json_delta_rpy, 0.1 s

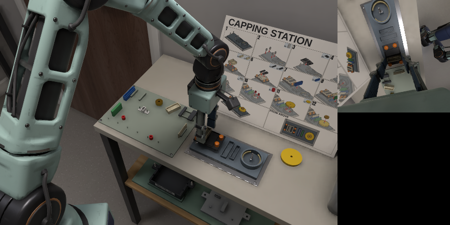R 361 -347 66, 1 -1 -100, -82 58 -1, 52. Base. Camera -205 -255 775, 67 1 -74, -5 -100 -6

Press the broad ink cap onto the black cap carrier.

{"arm": {"position": {"x": 13.3, "y": 8.3, "z": 2.6}, "rotation": {"roll": 0.0, "pitch": 0.0, "yaw": -1.9}}}
